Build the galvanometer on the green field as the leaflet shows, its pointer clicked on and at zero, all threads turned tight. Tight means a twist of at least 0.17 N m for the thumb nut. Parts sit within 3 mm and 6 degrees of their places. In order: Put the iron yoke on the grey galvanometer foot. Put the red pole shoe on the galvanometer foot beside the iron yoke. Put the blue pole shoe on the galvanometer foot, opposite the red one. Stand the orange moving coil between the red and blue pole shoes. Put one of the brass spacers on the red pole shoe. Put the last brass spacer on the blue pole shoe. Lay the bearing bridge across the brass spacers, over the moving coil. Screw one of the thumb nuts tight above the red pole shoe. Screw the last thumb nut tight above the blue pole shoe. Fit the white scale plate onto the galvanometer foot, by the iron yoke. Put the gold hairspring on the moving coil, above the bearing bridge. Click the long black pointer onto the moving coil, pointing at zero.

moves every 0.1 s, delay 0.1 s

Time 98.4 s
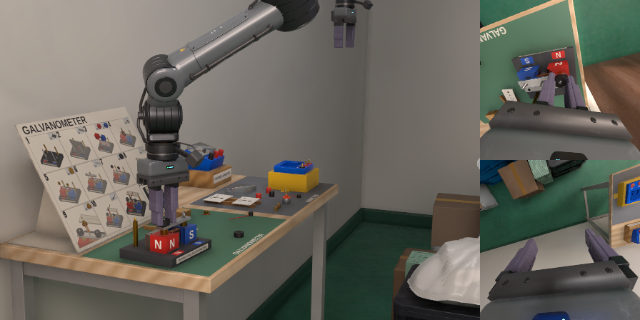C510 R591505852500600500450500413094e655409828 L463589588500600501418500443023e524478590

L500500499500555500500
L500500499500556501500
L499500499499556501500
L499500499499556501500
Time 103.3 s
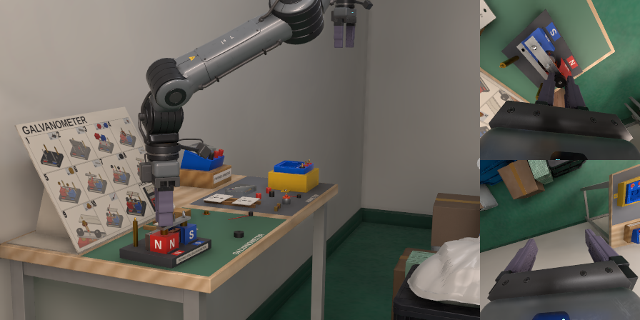C510 R591505852500600500450500413094e655409828 L463589588500600500529500404023e529484593

hold
L500500499500504500500
L499500499500524500500
L499500499500545500500
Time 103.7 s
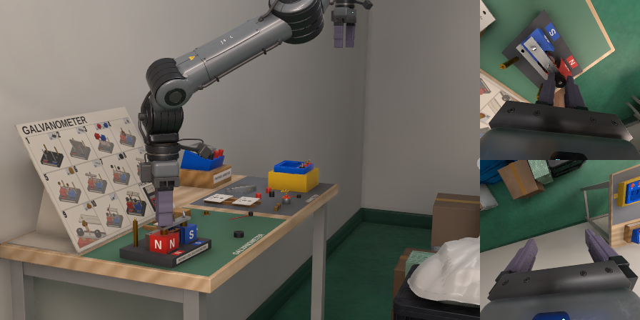C510 R591505852500600500450500413094e655409828 L463589588500600500522500402023e529484593

L499500499500554501500
L499500499500557501500
L499500499500557500500
L499500499500557500500
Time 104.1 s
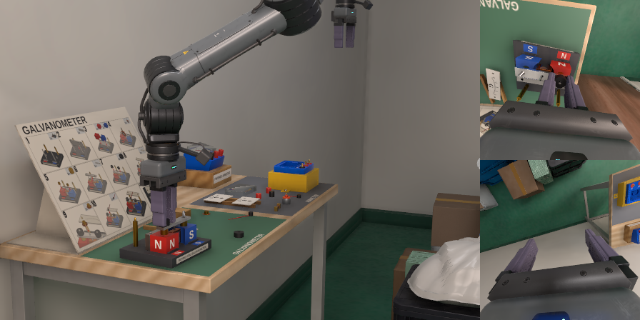C510 R591505852500600500450500413094e655409828 L463589588500600500444500417023e526480591

L499500499500557500500
L499500499499557500500
L500500499499557500500
L500500499500557500500
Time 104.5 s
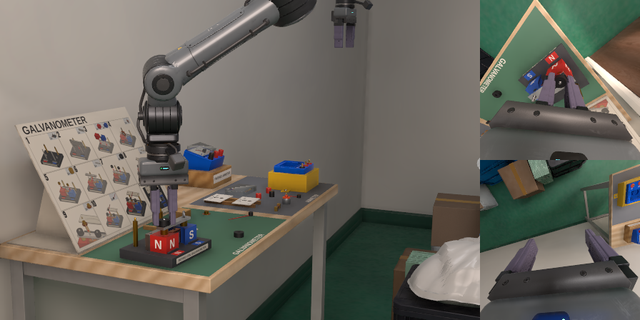C510 R591505852500600500450500413094e655409828 L463589588500600500401500488023e523476590

L500500499500557500500
L499500499500557500500
L500500499500556501500
L500500499500556501500
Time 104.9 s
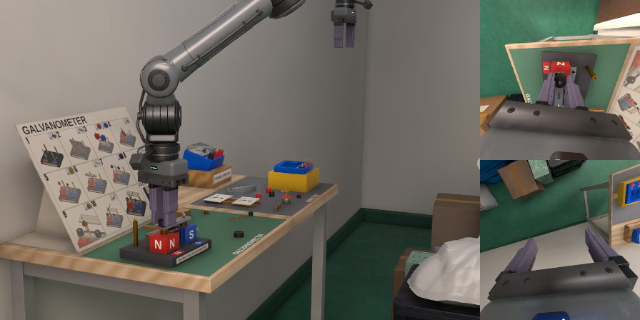C510 R591505853500600500450500413094e655409828 L463589588500600500426500567023e520473590

L500500499500557500500
L500500499500557500500
L500500499500556500500
L500500499500556500500
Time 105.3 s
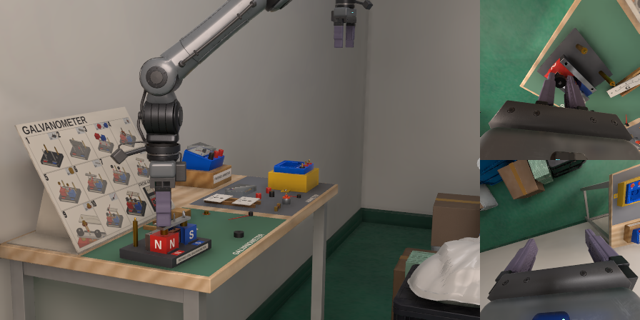C510 R591505852500600500450500413094e655409828 L463589588500600500503500600023e518469589

L500500499500557500500
L500500499500557500500
L500500499500556500500
L500500499500552500500
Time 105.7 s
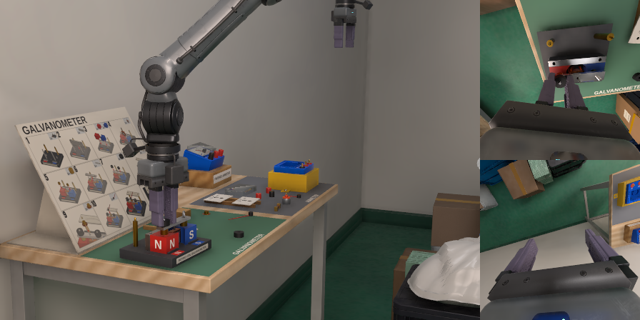C510 R591505852500600500450500413094e655409828 L463589588500600500577500563023e515466589

L500500499500533500500
L500500499500512500500
hold
hold
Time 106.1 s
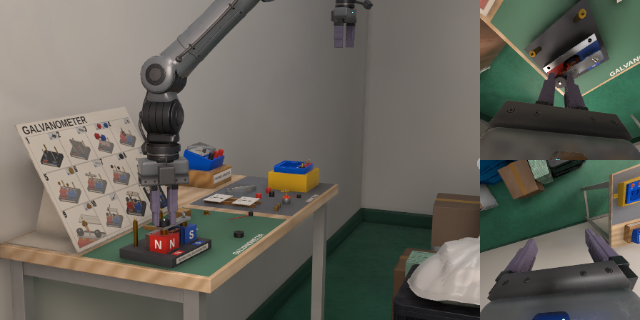C510 R591505853500600500450500413094e655409828 L463589588500600500596500528023e514464590

L500500499500499500510
L500500499500499500508
hold
hold
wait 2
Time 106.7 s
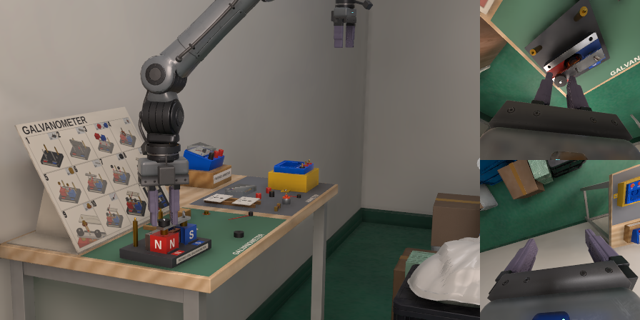C510 R591505852500600500450500413094e655409828 L463589587500600500596500528031e514464589

L500500501500496500500
L500500501500476500500
L500500501500455500500
L500500500500446500500
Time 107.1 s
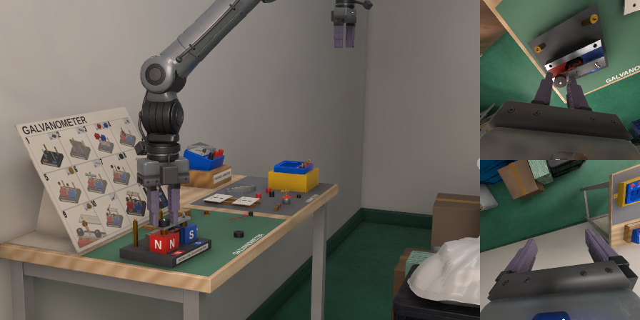C510 R591505852500600500450500413094e655409828 L463589588500600500586500551031e514465589

L500500499500444500500
L500500499500443500500
L500500500500443500500
L500500500500444500500
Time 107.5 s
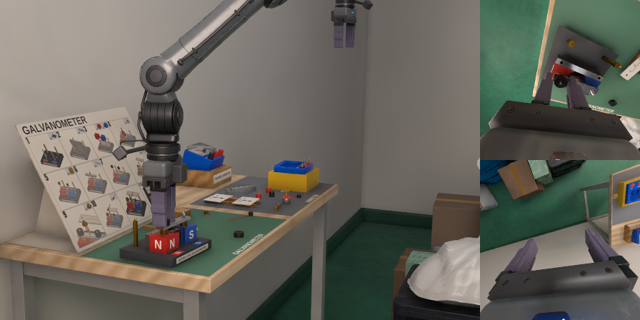C510 R591505852500600500450500413094e655409828 L463589587500600500518500598031e517467589

L500500500500444500500
L500500500500444500500
L500500500500444500500e508511501
L500500500500444500500
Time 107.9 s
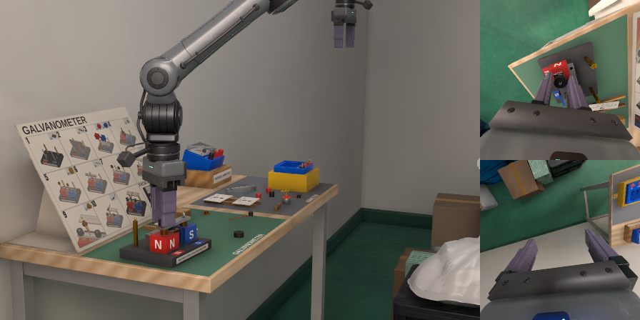C510 R591505852500600500450500413094e655409828 L463589587500600500437500578031e519470589

L501501500500444500500
L500500501500444500500
L500500500500444500500
L500500500500444500500
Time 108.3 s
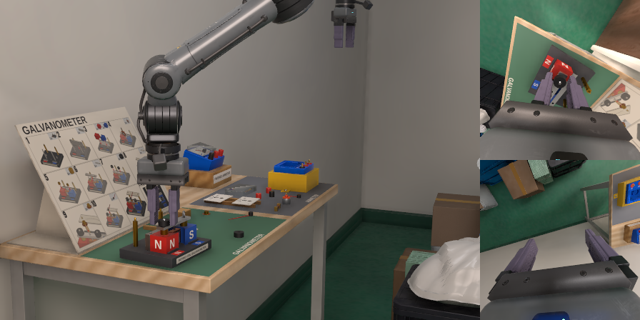C510 R591505852500600500450500413094e655409828 L463589587500600500400500504031e522475590

L500500500500444500500
L500500500500444500500
L500500500500444500500
L500501500500444500500
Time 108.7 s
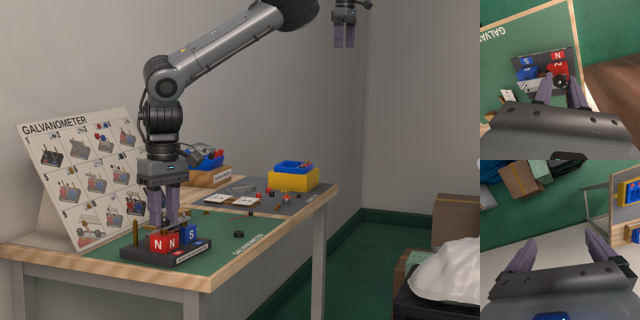C510 R591505852500600500450500413094e655409828 L463589587500600500432500427031e525479591

L500500500500444500500
L500500500500444500500
L500500500500448500470
L500500501500468500500
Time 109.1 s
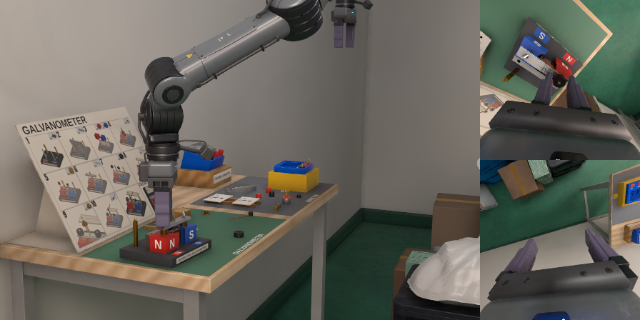C510 R591505852500600500450500413094e655409828 L463589587500600500500500400031e528483593

L500500500500489500500
hold
hold
hold
L499500499500504501500
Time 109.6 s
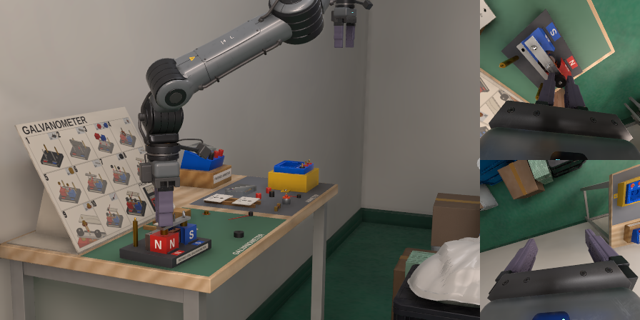C510 R591505852500600500450500413094e655409828 L463589588500600500529500404023e529484593

L499500499500525501500
L499500499500546500500
L499500499500556500500
L499500499500558500500
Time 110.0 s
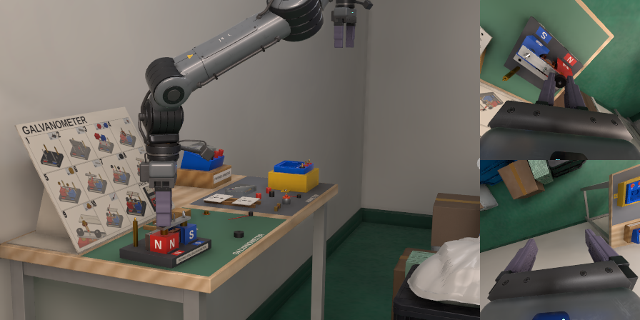C510 R591505852500600500450500413094e655409828 L463589588500600500494500400023e527482592

L499500499500558500500
L499500499500559500500
L499500499500559500500
L499500499500559500500
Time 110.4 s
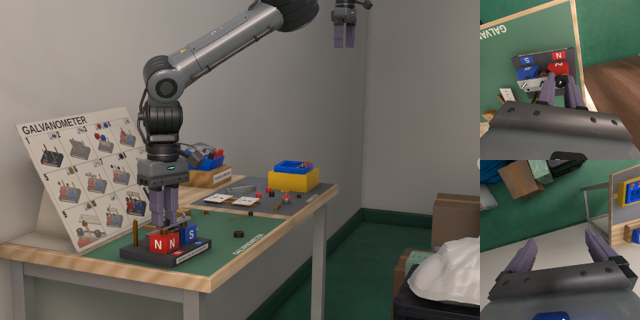C510 R591505852500600500450500413094e655409828 L463589588500600500419500441023e524478591

L499500499500558500500
L499500500500558500500
L500500499500559501500
L500500499500559501500
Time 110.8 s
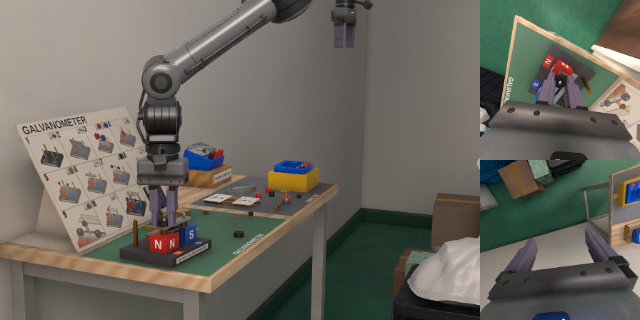C510 R591505852500600500450500413094e655409828 L463589588500600501403500524023e521474590

L500500499499558500500
L499500499500558500500
L500500499500558500500
L500500499500558501500
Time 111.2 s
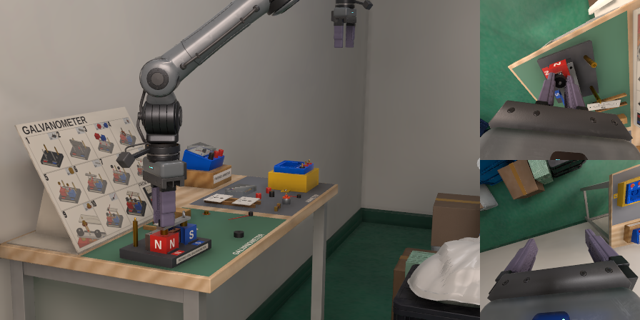C510 R591505852500600500450500413094e655409828 L463589588500600500458500591022e519471590

L500500499500557501500
L500500499500555500500
L500500499499545500500
L500500499499531500500
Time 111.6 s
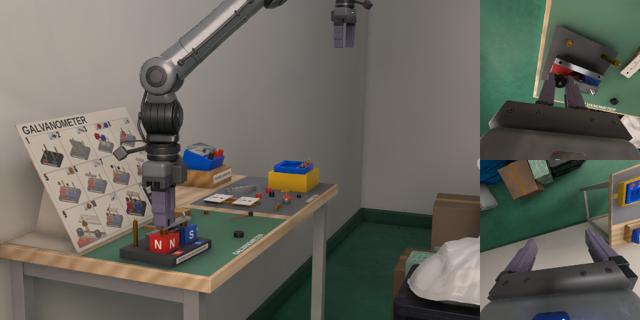C510 R591505852500600500450500413094e655409828 L463589588500600501541499591022e516467589

L500500499500517500500
hold
hold
L500500499500501500510
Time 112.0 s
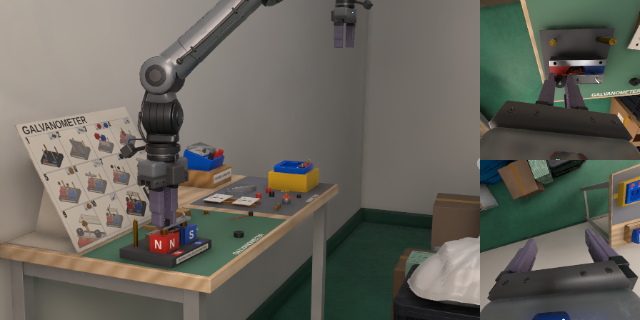C510 R591505852500600500450500413094e655409828 L463589588500600500565500576022e515466589

L500500499500501500508
hold
hold
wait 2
L500499501
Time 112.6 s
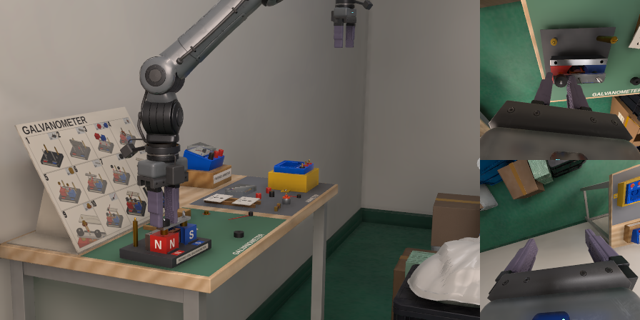C510 R591505852500600500450500413094e655409828 L463589587500600500566500576030e515466589

L500491501
L501483501500498500514
L508480508499491500500
L517483518500482500500
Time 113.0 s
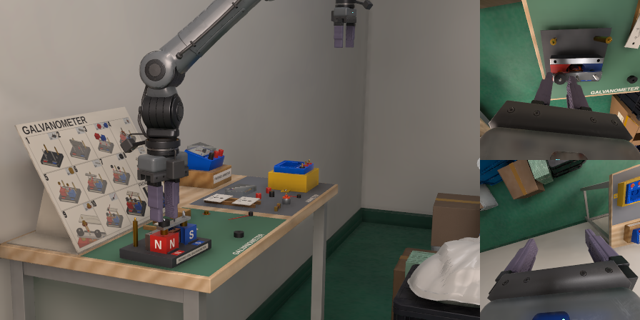C510 R591505852500600500450500413094e655409828 L463585588500600500565500576030e516463587

L525492528500471500500
L529502533500463500500
L530508535501461500500
L529509531501460500500
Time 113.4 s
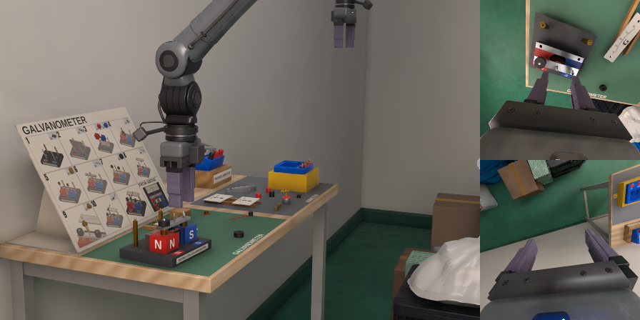C510 R591505852500600500450500413094e655409828 L473582599500600500529500596044e520457580

L527509529500460500500
L526510530500460500500
L527511531500460500500
L527512530500459500500
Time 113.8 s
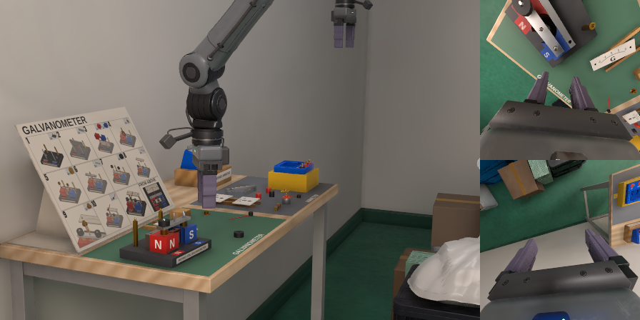C510 R591505852500600500450500413094e655409828 L485586612500600500470500595044e523461579

L527514530500460500500
L527517529500463500500
L522519524501469500500
L515520516501476500500
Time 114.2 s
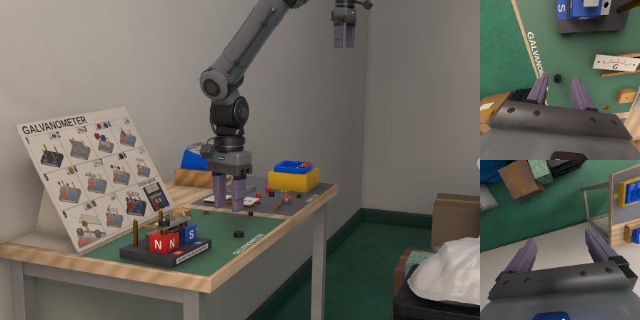C510 R591505852500600500450500413094e655409828 L497592626500600500421500562044e527469581

L507518508500485500500
L502515503500492500500
L500508500
L500502499500499500500
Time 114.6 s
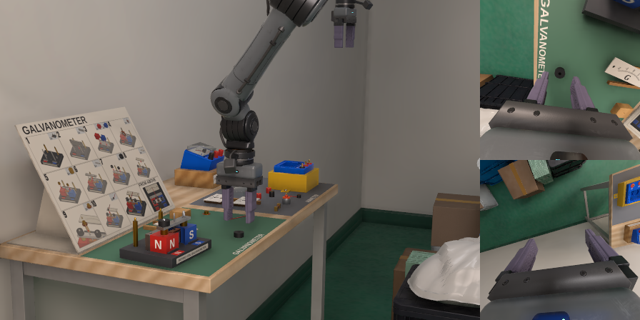C510 R591505852500600500450500413094e655409828 L501599630500600500409500541044e529476585

hold
hold
L500504500
L500508499
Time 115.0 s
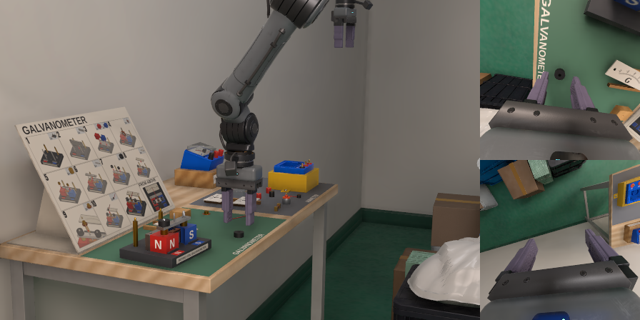C510 R591505852500600500450500413094e655409828 L501600630500600500408500539044e530477585

L500512500
L499514500
L500513500
L500509500
